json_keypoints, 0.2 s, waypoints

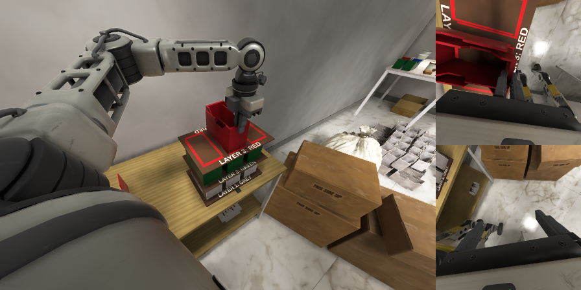R 267 -362 405, 37 14 -92, 36 -93 0, 110. L 454 235 351, 0 1 -100, -33 -94 -1, 8. Base. Head 38 43. Camera 105 51 636, 58 45 -68, 62 -79 0
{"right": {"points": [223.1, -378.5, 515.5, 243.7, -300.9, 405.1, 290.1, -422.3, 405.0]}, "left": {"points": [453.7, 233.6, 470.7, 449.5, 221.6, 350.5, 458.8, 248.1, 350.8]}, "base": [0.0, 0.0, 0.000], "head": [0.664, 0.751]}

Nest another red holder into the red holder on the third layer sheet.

{"right": {"points": [222.3, -378.3, 515.4, 243.5, -301.1, 404.9, 288.8, -423.0, 404.9]}, "left": {"points": [453.4, 233.3, 466.8, 447.5, 216.5, 346.5, 460.5, 253.4, 347.0]}, "head": [0.658, 0.750]}
